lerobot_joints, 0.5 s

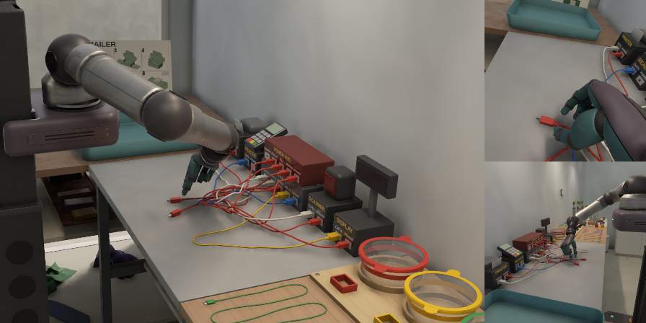R joints 71 98 60 110 -63 44 -42, 356 42 48, -36 16 -92, 40 92 0, 11, tips 15 28 124, 16 66 125, 6 44 74, -10 40 66, -22 39 59. Torso joints 812. Base. Camera -267 -1593 799, 41 84 -36, 91 -42 4
{"j1.pos": 70.7, "j2.pos": 98.1, "j3.pos": 60.1, "j4.pos": 109.9, "j5.pos": -62.5, "j6.pos": 44.4, "j7.pos": -41.6, "grip.pos": 12, "thumb_x.pos": 15.0, "thumb_y.pos": 28.5, "thumb_z.pos": 124.5, "index_x.pos": 15.6, "index_y.pos": 65.8, "index_z.pos": 125.4, "middle_x.pos": 5.8, "middle_y.pos": 44.0, "middle_z.pos": 73.9, "ring_x.pos": -10.3, "ring_y.pos": 40.3, "ring_z.pos": 65.8, "little_x.pos": -21.5, "little_y.pos": 39.3, "little_z.pos": 59.1, "t1.pos": 811.8, "forward.pos": 0.0, "left.pos": 0.0, "turn_left.pos": 0.0}

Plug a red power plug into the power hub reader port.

{"j1.pos": 69.8, "j2.pos": 100.7, "j3.pos": 56.2, "j4.pos": 110.0, "j5.pos": -67.3, "j6.pos": 41.1, "j7.pos": -42.6, "grip.pos": 12, "thumb_x.pos": 14.7, "thumb_y.pos": 27.9, "thumb_z.pos": 124.7, "index_x.pos": 15.5, "index_y.pos": 65.5, "index_z.pos": 125.4, "middle_x.pos": 5.7, "middle_y.pos": 44.1, "middle_z.pos": 74.1, "ring_x.pos": -10.3, "ring_y.pos": 40.2, "ring_z.pos": 65.8, "little_x.pos": -21.3, "little_y.pos": 38.8, "little_z.pos": 58.3, "t1.pos": 812.0, "forward.pos": 0.1, "left.pos": 0.1, "turn_left.pos": 0.0}
